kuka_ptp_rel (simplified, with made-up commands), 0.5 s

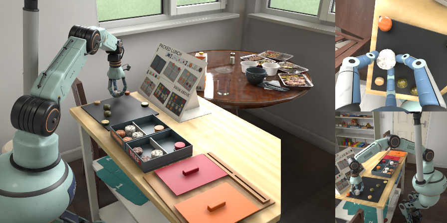R joints -65 52 59 -10 64 150, 252 597 50, 0 1 -100, 15 -99 -1, 38, tips 0 -40 148, 17 10 148, -18 10 149. Torso joints 205. Base. Camera 196 -1033 752, 18 88 -45, 98 -20 0

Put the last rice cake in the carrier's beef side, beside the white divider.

PTP_REL {A1 4.50, A2 -16.75, A3 22.50, A4 0.78, A5 -8.10, A6 -2.33}
GRIP(22.5)
